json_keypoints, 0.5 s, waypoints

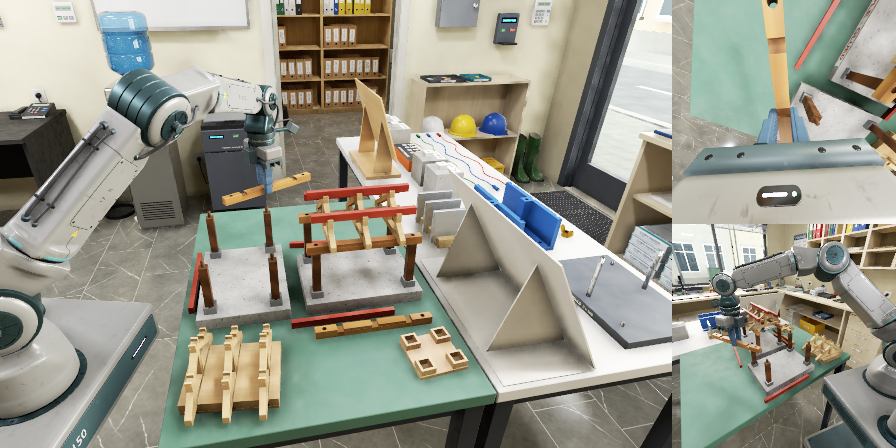R 354 534 186, 0 1 -100, 68 -73 -1, 17. Base. Camera 606 -452 637, -6 87 -49, 100 7 0
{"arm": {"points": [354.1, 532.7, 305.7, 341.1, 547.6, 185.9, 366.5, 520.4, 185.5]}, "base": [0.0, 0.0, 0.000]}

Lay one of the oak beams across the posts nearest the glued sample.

{"arm": {"points": [401.8, 449.2, 347.1, 391.4, 452.2, 227.1, 410.9, 447.7, 227.0]}}
